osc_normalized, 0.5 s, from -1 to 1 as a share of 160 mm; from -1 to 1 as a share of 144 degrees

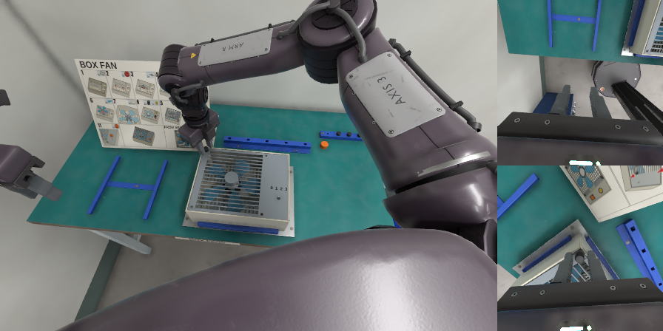R 547 -22 116, 0 0 -100, 58 -82 1, 25. L 397 284 297, 1 0 -100, -42 -91 0, 33. Base. Camera 122 -20 650, 50 -17 -85, -32 -95 0

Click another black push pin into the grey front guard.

[-0.013, -0.306, 0.208, 0.000, 0.000, 0.000, 0.54, 0.000, 0.002, 0.000, 0.000, 0.000, 0.000, 0.40, 0.000, 0.000, 0.000]
